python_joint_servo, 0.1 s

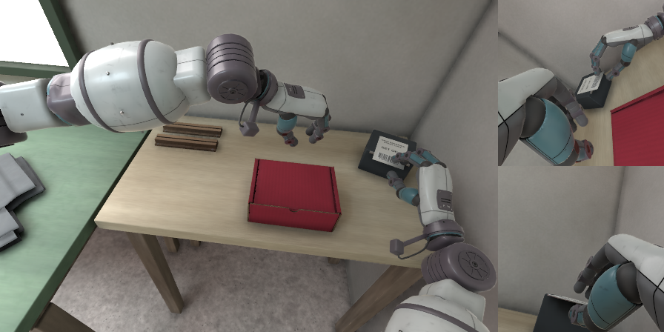R joints 29 15 13 86 110 -30 -79, 811 -357 83, 81 40 -43, 49 -7 87, 20, tips 22 38 153, 30 78 154, 6 78 154. L joints 76 26 -66 103 38 -53 11, 742 -120 154, 34 -9 -94, -51 82 -26, 24, tips 21 -36 153, 30 -80 154, 6 -81 154. Torso joints 494. Base. Camera 251 -167 522, 67 24 -70, 37 -93 3
right.servo_j([0.509, 0.258, 0.232, 1.501, 1.926, -0.526, -1.370])
right.gripper.move(0.020)
right.move_thumb(0.022, 0.038, 0.153)
right.move_index(0.030, 0.078, 0.154)
right.move_middle(0.006, 0.078, 0.154)
left.servo_j([1.328, 0.459, -1.153, 1.801, 0.662, -0.927, 0.193])
left.gripper.move(0.024)
left.move_thumb(0.021, -0.036, 0.153)
left.move_index(0.030, -0.080, 0.154)
left.move_middle(0.006, -0.081, 0.154)
torso.move(0.494)
base.move(0.000, 0.000, 0.000)

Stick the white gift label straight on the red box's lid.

right.servo_j([0.541, 0.247, 0.221, 1.470, 1.916, -0.522, -1.379])
right.move_thumb(0.022, 0.037, 0.153)
right.move_middle(0.006, 0.079, 0.154)
left.move_thumb(0.022, -0.036, 0.154)
